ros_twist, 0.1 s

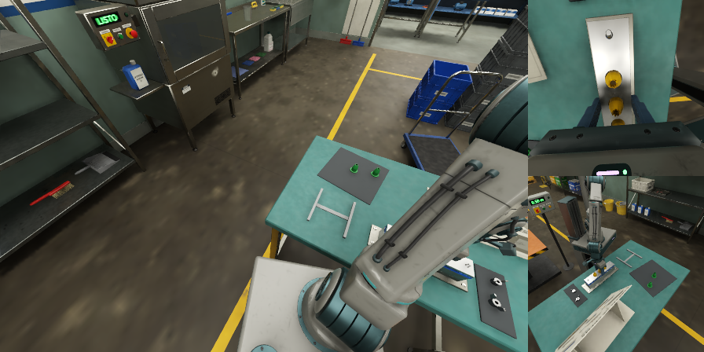R 286 -318 73, 0 0 -100, -94 34 0, 54. Base. Camera -2 163 688, 62 11 -78, 17 -98 0

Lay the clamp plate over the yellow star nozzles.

twist: {linear: {x: -0.001, y: -0.002, z: -0.009}, angular: {x: 0.00, y: 0.00, z: 0.00}}
gripper: {position: 0.070}
cmd_vel: {linear: {x: 0.000, y: 0.000}, angular: {z: 0.00}}
